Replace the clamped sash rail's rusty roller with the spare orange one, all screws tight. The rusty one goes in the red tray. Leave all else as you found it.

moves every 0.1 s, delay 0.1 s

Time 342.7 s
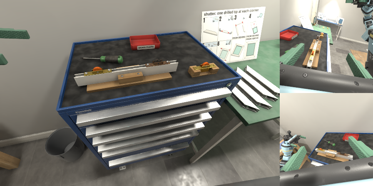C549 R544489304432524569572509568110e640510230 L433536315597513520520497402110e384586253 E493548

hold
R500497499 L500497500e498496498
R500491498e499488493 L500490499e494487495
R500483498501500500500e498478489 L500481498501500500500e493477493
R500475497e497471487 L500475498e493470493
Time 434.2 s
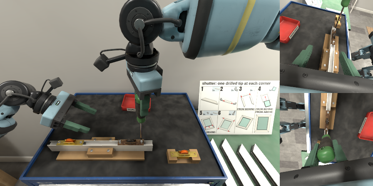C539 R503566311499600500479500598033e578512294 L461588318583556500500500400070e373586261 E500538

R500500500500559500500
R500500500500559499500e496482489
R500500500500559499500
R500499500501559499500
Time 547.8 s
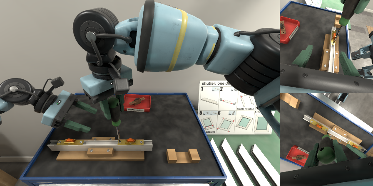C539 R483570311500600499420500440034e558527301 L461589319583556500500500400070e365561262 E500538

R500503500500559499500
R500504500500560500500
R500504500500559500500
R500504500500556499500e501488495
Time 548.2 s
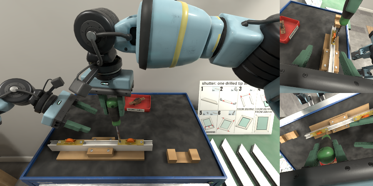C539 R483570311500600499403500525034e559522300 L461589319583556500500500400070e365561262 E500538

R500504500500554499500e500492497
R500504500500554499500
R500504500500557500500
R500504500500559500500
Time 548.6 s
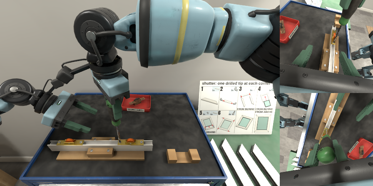C539 R483570311499600499453500588034e559518298 L461589318583556500500500400070e365561262 E500538

R500504500500560499500
R499504500500560499500e497485492
R500504499500559499500e496482490
R500504499501559499500
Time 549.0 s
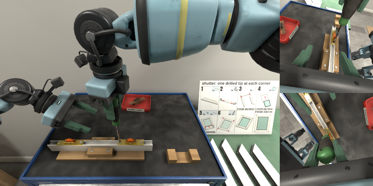C539 R483570311499600500540501592034e559512295 L461588318583556500500500400070e365561262 E500538

R500504500500559499500
R500504500500560499500
R500504500500560499500
R500504500500560499500e491481485
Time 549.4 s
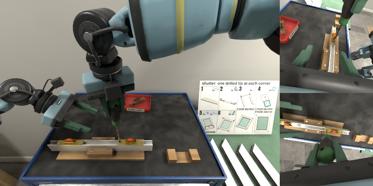C539 R483570311499600500597500526034e557505291 L461589318583556500500500400070e365561262 E500538

R500504500500559499500e489482485
R500504499501560499500
R500504499501559499500
R500500500500542499500
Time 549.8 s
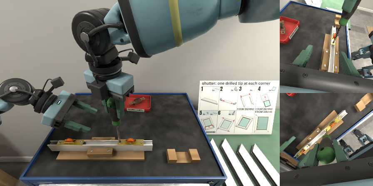C539 R483570311500600501581500441034e553497284 L461588318583556500500500400070e365561262 E500538

R500496500
R500493500500486499500
R500492500500459500500
R500496500499445501500
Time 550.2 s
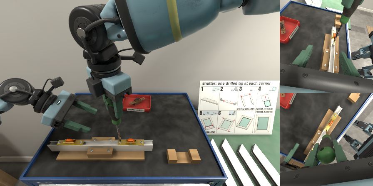C539 R483568311501600501577500436034e552495282 L461588318583556500500500400070e365561262 E500538

R500499500499442501500
R500500501500441500500e508514512
R500500500500441500500
R499500499499441501500
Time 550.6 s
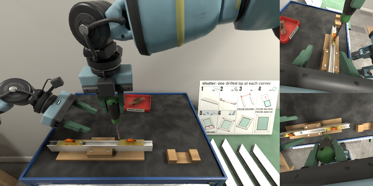C539 R483567311500600501598500519034e556501287 L461588318583556500500500400070e365561261 E500538

R500500500499441501500
R500501501500441501500
R500501500500442500500e503514508
R500500499500441500500
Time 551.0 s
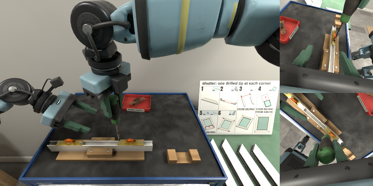C539 R483567311499600500547500588034e559509293 L461588318583556500500500400070e365561261 E500538

R499500499499440500500
R500501500499443500500e500512506
R500500501499447501500e500506503
R500499500500447501500
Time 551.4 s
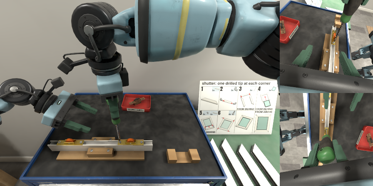C539 R483568311499600500463500593034e559515297 L461589319583556500500500400070e365561262 E500538

R500501499500444500500
R500500499500441500500
R500500500499440500500e498512505
R500500500499441500500
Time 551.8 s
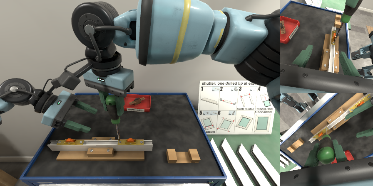C539 R483567311500600499402500521034e559521299 L461589318583556500500500400070e365561262 E500538

R500500500500442500500
R500500500500441501500
R500501500499441500500e498509503
R500500500500452500500
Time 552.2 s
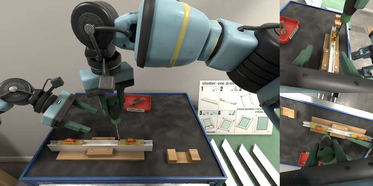C539 R483568311500600499416500446034e559526301 L461588318583556500500500400070e365561262 E500538

R500499500500476500500
R500499500500494500500
R500500500500499500500
hold
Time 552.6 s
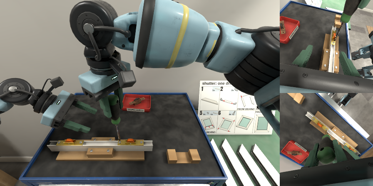C539 R483567311501600499438500422034e558527301 L461588318583556500500500400070e365561261 E500538

hold
R500507500
R500513500500504500500
R500511500500524500500
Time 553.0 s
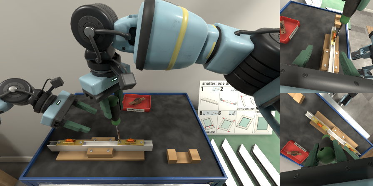C539 R483569311501600499437500422034e558527301 L461588318583556500500500400070e365561261 E500538

R500505500500545500500
R500505500500554500500
R500505500500556500500e502490497
R499505501500557500500e501489496
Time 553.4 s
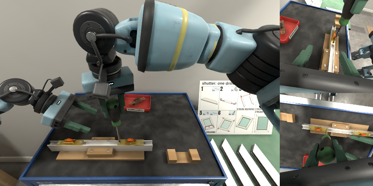C539 R483570311500600499403500477034e559526301 L461588318583556500500500400070e365561262 E500538

R499505501500557499500e501490496
R499505500500557499500e502490496
R500505500500557500500
R500505500500557500500
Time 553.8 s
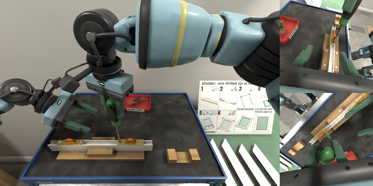C539 R483570311500600499419500558034e559521299 L461589319583556500500500400070e365561262 E500538

R500505500500557500500
R500505500500557499500
R500505500500554499500e497485493
R500505500500533499500e498490495
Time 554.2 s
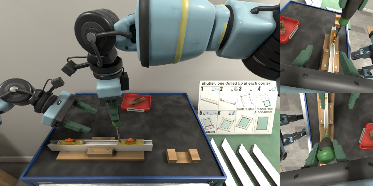C539 R483570311499600500490500600034e559516297 L461589319583556500500500400070e365561262 E500538

R500505500500512500500
hold
R500505500500500500500
R499505500500504499500
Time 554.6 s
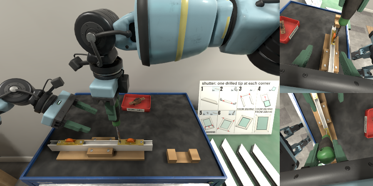C539 R483570311499600500510500599034e559513296 L461588319583556500500500400070e365561262 E500538

R499505500500524499500
R500505500500542499500
R500505500500532500500
R500505500500512500500
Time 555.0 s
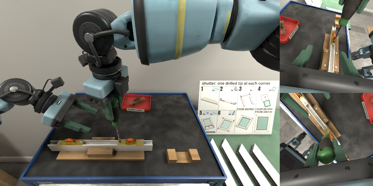C539 R483570311500600500547500588034e558511295 L461588319583556500500500400070e365561262 E500538

hold
hold
R500505500500525500500
R500505500500546500500
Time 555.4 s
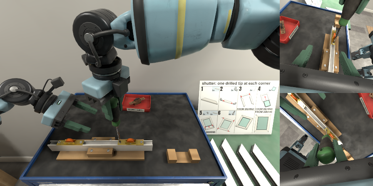C539 R483570311499600500555500583034e558510294 L461589318583556500500500400070e365561262 E500538

R500505500500534500500
R500505500500513499500
hold
hold
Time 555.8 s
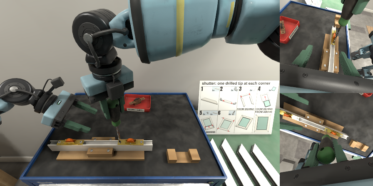C539 R483570311500600501583500556034e558507292 L461588319583556500500500400070e365561262 E500538

R500505500500517500500e498494496
R500505500500530500500e496491494
R500505500500522500500e497493495
R500505500500509500500e499499499
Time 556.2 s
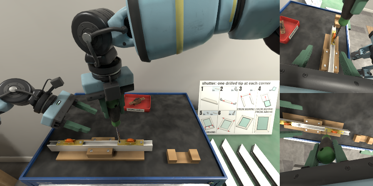C539 R483570311500600501594500535033e557505290 L461588318583556500500500400070e365561262 E500538

Re499500500
hold
hold
R500505500500511499500
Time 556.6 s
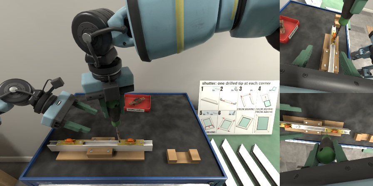C539 R483570311499600501594500533034e557504290 L461588318583556500500500400070e365561262 E500538

R500505500499517499500
R501505500499513500500
hold
hold
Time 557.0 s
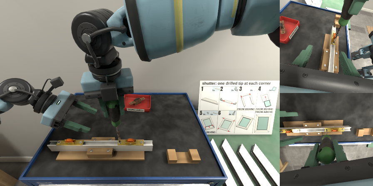C539 R483570311500600501598500519033e556503289 L461588318583556500500500400070e365561262 E500538

hold
R500502500500499499500
R500500500500496499500
R500497500
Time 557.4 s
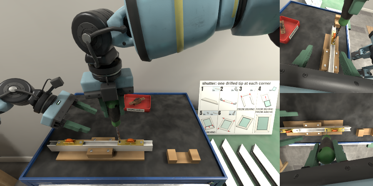C539 R483570311500600501598500520033e556503289 L461588318583556500500500400070e365561261 E500538

R501493500500498500500
R501486500500492500500
R501481501500486501500
R505479503500483506500
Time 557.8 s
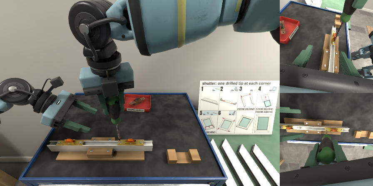C539 R483566311500600501595500530033e557502289 L461588318583556500500500400070e365561261 E500538

R510480506500483512500
R514486508501483516500
R516492508503483518500 L502498501500500500486
R515497508504483518500 L506486504500500496500
